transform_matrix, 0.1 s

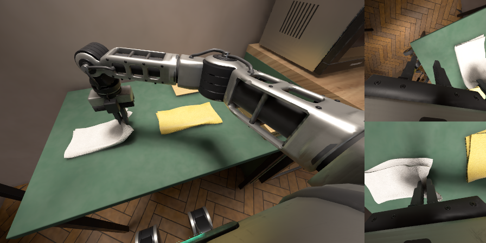R 473 81 68, 0 2 -100, -7 -100 -2, 8. L 300 340 172, 0 0 -100, 80 -60 0, 40. Base. Head -17 49. Camera 115 -23 414, 63 -20 -75, -30 -95 0
right matrix: 0.998 -0.069 0.002 0.473 -0.069 -0.997 0.018 0.081 0.001 -0.018 -1.000 0.068; gripper: 0.008
left matrix: 0.599 0.801 -0.001 0.300 0.801 -0.599 0.000 0.340 -0.001 -0.001 -1.000 0.172; gripper: 0.040
base: 0.000 0.000 0.000
head: -0.303 0.849

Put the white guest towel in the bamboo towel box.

right matrix: 0.998 -0.069 -0.004 0.473 -0.069 -0.998 -0.002 0.085 -0.004 0.002 -1.000 0.090; gripper: 0.004
